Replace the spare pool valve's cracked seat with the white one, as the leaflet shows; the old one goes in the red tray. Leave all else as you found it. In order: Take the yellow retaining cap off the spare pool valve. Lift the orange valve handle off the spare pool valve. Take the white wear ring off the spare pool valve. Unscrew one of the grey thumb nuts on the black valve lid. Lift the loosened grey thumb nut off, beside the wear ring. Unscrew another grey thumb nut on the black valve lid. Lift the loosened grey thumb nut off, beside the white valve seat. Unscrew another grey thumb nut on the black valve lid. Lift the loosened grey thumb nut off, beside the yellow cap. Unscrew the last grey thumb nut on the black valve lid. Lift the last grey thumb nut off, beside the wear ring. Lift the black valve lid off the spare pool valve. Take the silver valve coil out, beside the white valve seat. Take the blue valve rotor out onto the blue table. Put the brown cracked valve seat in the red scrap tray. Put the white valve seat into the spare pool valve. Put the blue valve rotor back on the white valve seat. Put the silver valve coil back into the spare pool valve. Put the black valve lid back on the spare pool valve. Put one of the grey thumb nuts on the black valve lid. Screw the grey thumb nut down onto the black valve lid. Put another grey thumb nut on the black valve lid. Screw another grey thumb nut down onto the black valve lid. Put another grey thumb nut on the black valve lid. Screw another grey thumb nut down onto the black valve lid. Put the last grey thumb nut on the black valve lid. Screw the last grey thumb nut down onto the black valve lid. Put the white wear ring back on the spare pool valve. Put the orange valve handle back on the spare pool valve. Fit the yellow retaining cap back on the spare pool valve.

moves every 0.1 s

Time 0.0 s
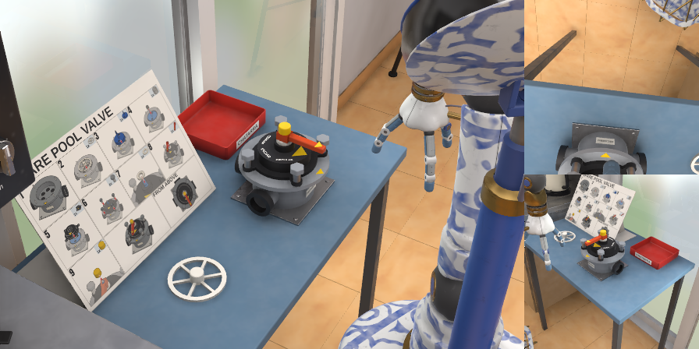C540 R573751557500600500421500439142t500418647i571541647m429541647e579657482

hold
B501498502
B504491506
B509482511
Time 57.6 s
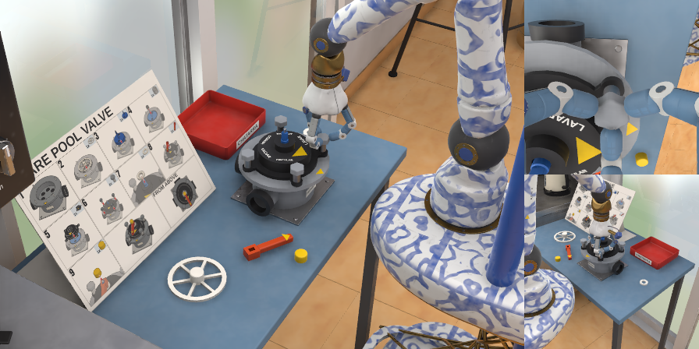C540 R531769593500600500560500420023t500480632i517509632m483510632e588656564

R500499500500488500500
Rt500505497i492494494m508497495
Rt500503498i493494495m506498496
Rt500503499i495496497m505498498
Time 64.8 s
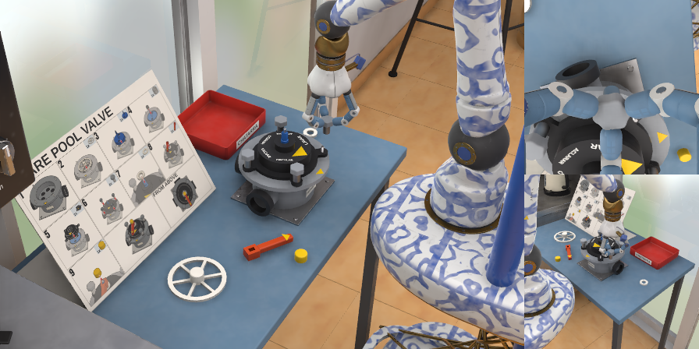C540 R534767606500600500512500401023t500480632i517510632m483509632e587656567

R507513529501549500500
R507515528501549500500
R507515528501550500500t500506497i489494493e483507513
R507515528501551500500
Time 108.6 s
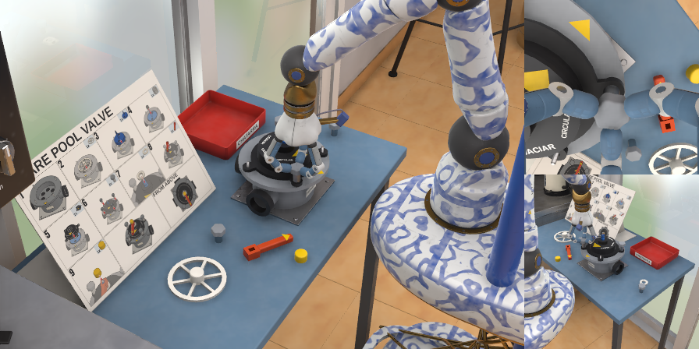C540 R517770569500600500481500402023t500480631i517510632m483509632e580657555

R501499500500443500500
R500499500500442500500
R500499501500443500500
R500499501500443500500
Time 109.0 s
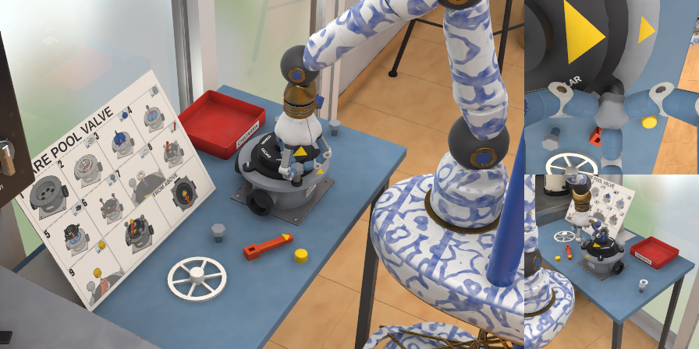C540 R517770569500600500563500422023t500480632i517510632m484509632e580657557

R500499501500446500500
R500500501500467500500
R500500501500488500500
hold
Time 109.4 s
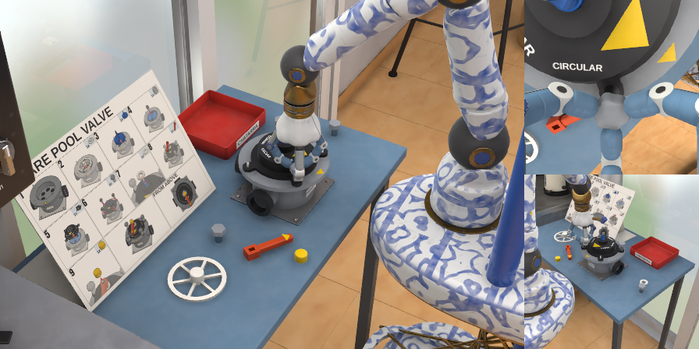C540 R517770569500600500589500454023t500480632i517510632m483509632e580657557

hold
R500500500500501500500t500504498i493495496m508497496
R500500500500502500500t500501500i498498499m503499499
R500500500500502500500t500499500i501500500m499500500
R500500500500506500500t500499500i501501500m499501500
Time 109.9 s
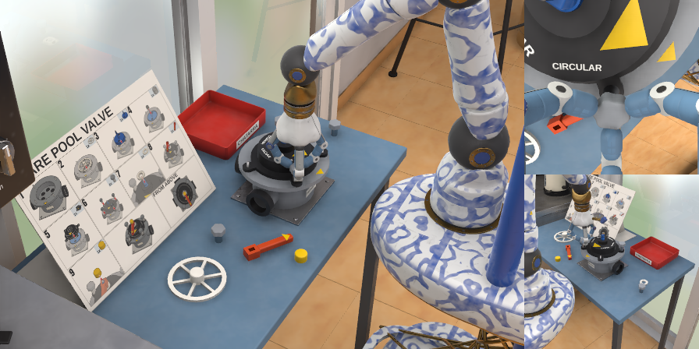C540 R517770569500600500588500453025t500479632i518510632m483510632e580657557

R500500500500525500500t500498500i501501500m499501500
R500500500500546500500t500498500i502501500m498501500
R500500500500556500500t500497499i502502499m497501499
R500500500500557500500
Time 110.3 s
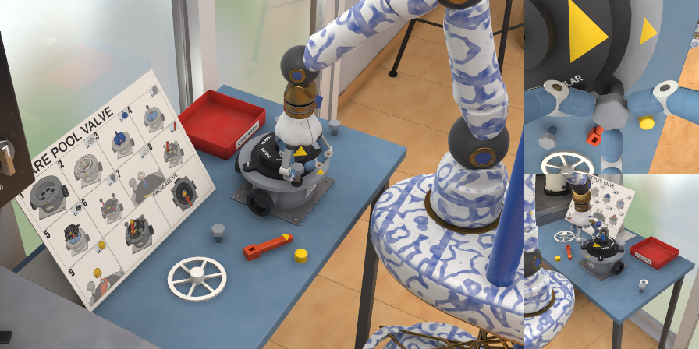C540 R517770569500600500548500412030t500477632i520511632m481511632e580657557

R500500500500557500500t500498500i502501500m498501500
R500500500500557500500t500499501m498501501e499500494
R500500500500557500500
R500500500500557500500
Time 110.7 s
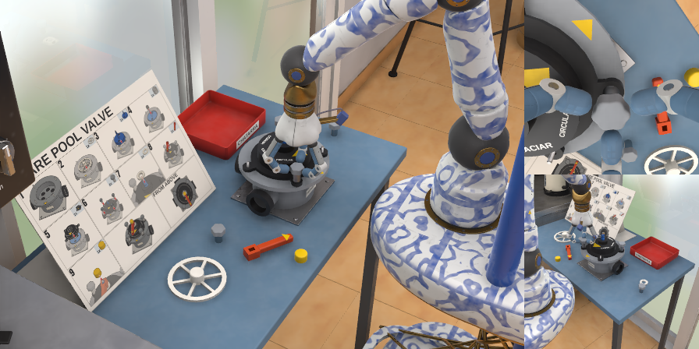C540 R517770569500600500465500406034t500475632i522512632m478512632e580657555

R500500501500558500500
R500499500500557500500
R500499500500557500500
R500500500500557500500
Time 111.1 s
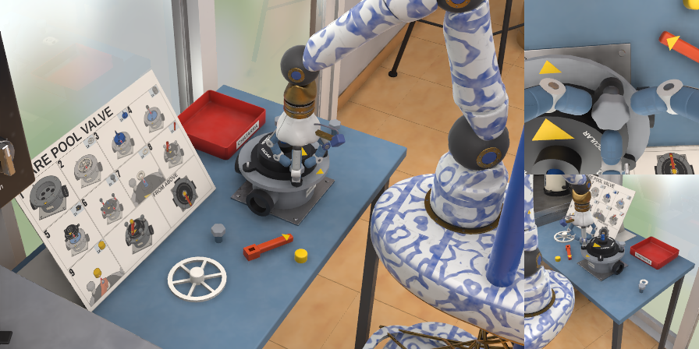C540 R517770569500600500406500466034t500475632i522512632m478512633e580657554

R500500500500557500500
R500500500500557500500
R500500500500557500500
R500500500500557500500
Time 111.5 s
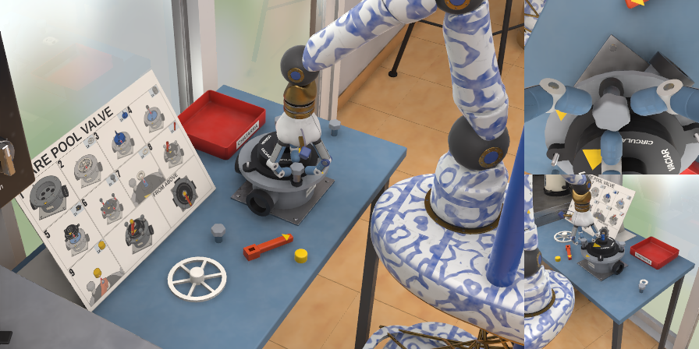C540 R517770569500600500413500550034t500475632i522512632m478512633e579657553

R500500500500558500500e499500494
R501500500500557500500
R500499500500557500500
R500499500500557500500
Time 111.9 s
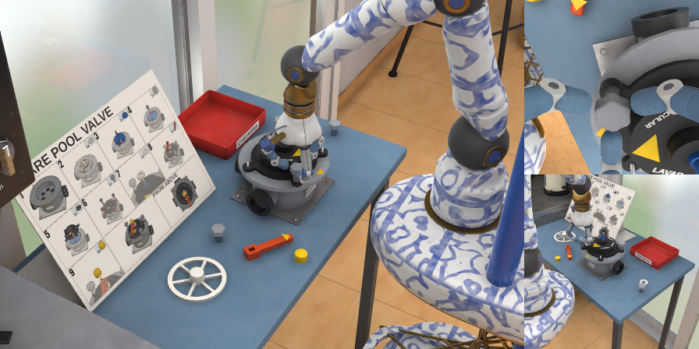C540 R517770569500600500482500598034t500475632i522512632m478512633e579657551

R500500500500557500500
R500500500501557500500
R500500500501557500500
R500500500500556500500e499501491
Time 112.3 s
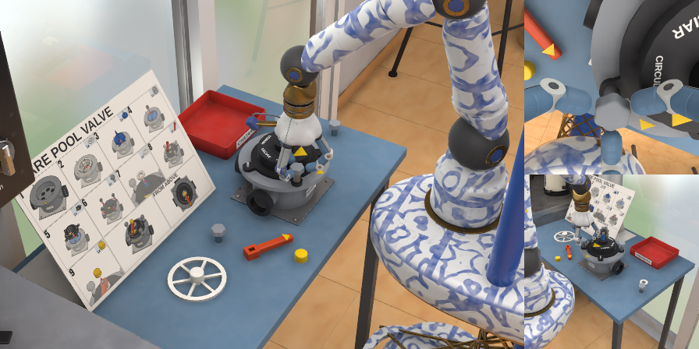C540 R517770569500600500563500577034t500475632i522512632m478512633e578658549

R500500500500557500500
R500500500500554500500t500503500i498499501m502499500
R500499500500534500500t500506500i496498501m504498500
R500499500500512500500m504498500
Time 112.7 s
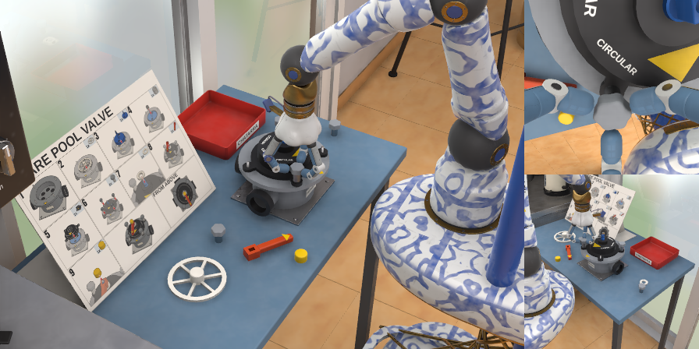C540 R517770569500600500599500517030t500477632i520511633m480512633e578658546

R500500500t500504500i495498500m504498500
R500500500500496500500t500498500i499500500m504498500
R501500500500476500500t500499500i498499499m502499499
R500500500500454500500t500503498i494496496m505497496
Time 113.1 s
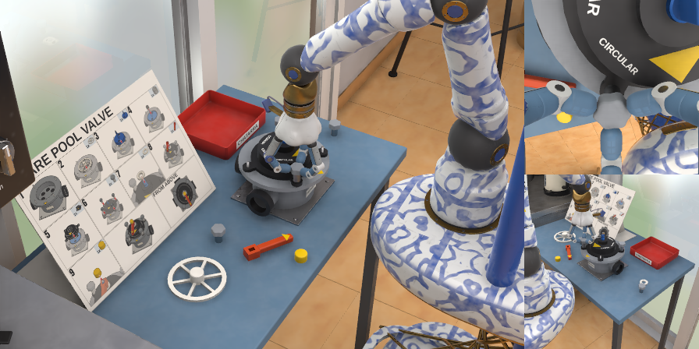C540 R517770569500600500595500530026t500478633i518511633m482510633e578658547

R500500500500445500500t500507496i491493493m508496494
R500500500500443500500t500508496i489492493m510495494
R500499500500442500500
R500499500500442500500i490493494
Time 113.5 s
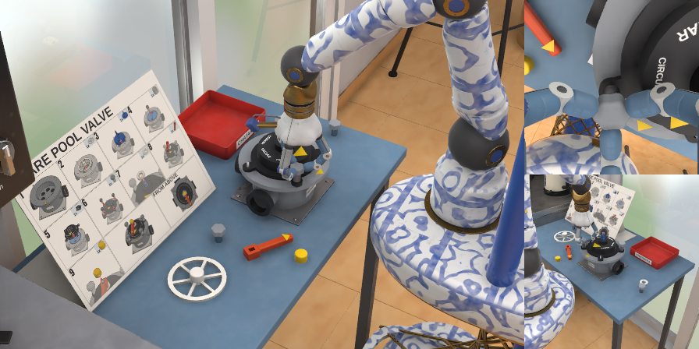C540 R517770569500600500540500592023t500480632i517510632m483509632e579658550

R500499500500443500500
R500499500500443500500
R500499500499442500500
R500499500499443500500
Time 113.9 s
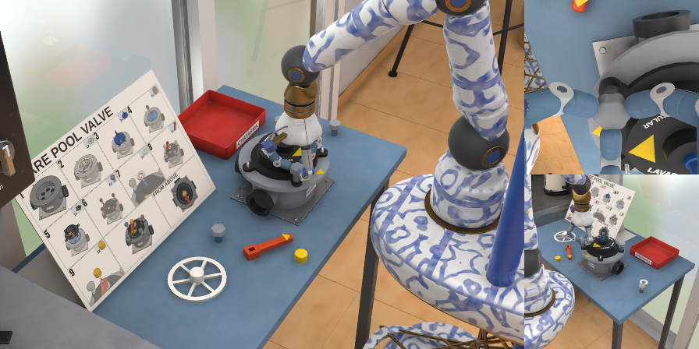C540 R517770569500600500456500590023t500480632i517510632m483509632e579657552

R500499500500442500500
R500499499500442500500
R500499499500443500500t500506496i491492493m510496494
R500499500500443500500
